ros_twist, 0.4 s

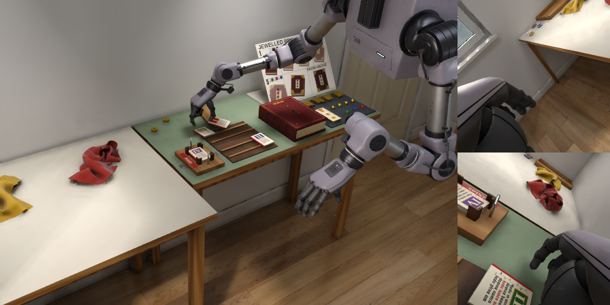R 435 -517 52, 2 6 -100, 99 15 3, 42, tips 16 7 119, 24 85 121, 5 43 74, -11 40 66, -27 38 59. L 370 291 237, 0 0 -100, -100 0 0, 96, tips 15 12 123, 26 -105 124, 5 -106 125, -16 -106 122, -40 -102 103. Base. Camera 972 1117 1039, -31 -77 -55, -94 35 4

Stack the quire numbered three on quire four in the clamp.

right_twist: {linear: {x: 0.001, y: 0.005, z: -0.010}, angular: {x: 0.01, y: 0.02, z: -0.01}}
right_gripper: {position: 0.043}
right_thumb: {thumb_x: 0.000, thumb_y: 0.000, thumb_z: 0.000}
right_index: {index_x: 0.000, index_y: 0.000, index_z: 0.000}
right_middle: {middle_x: 0.000, middle_y: 0.000, middle_z: 0.000}
right_ring: {ring_x: 0.000, ring_y: 0.000, ring_z: 0.000}
right_little: {little_x: 0.000, little_y: 0.000, little_z: 0.000}
left_twist: {linear: {x: 0.000, y: 0.000, z: 0.000}, angular: {x: 0.00, y: 0.00, z: 0.00}}
left_gripper: {position: 0.096}
left_thumb: {thumb_x: 0.000, thumb_y: 0.000, thumb_z: 0.000}
left_index: {index_x: 0.000, index_y: 0.000, index_z: 0.000}
left_middle: {middle_x: 0.000, middle_y: 0.000, middle_z: 0.000}
left_ring: {ring_x: 0.000, ring_y: 0.000, ring_z: 0.000}
left_little: {little_x: 0.000, little_y: 0.000, little_z: 0.000}
cmd_vel: {linear: {x: 0.000, y: 0.000}, angular: {z: 0.000}}
